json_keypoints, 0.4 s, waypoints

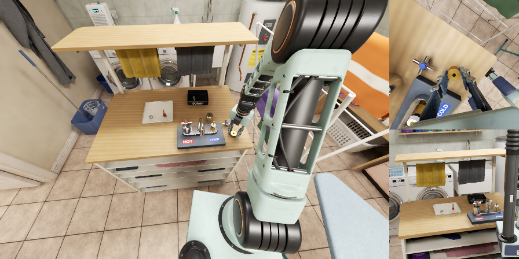R 463 -16 27, 0 0 -100, -49 -87 0, 34. Camera -6 146 645, 60 9 -80, 15 -99 0
{"arm": {"points": [462.2, -15.8, 147.5, 475.9, 7.6, 27.5, 449.4, -39.7, 27.5]}}

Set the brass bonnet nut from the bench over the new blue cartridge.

{"arm": {"points": [462.0, -12.8, 166.8, 460.8, -3.1, 46.8, 463.6, -22.9, 46.8]}}
